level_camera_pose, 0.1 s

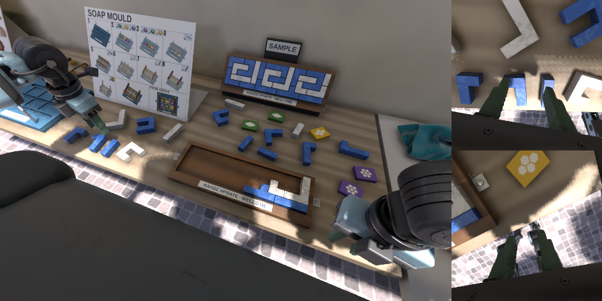R 233 393 72, 1 100 1, 83 0 -56, 30. L -389 400 392, 1 100 1, 86 0 -52, 50. Base. Head 21 53. Camera 1327, 0 80 60, 100 0 0
R558598268501600501583500444030 L403600348501600501586500448050 B500500500 E500500

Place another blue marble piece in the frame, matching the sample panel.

L389601353500600501591500459050
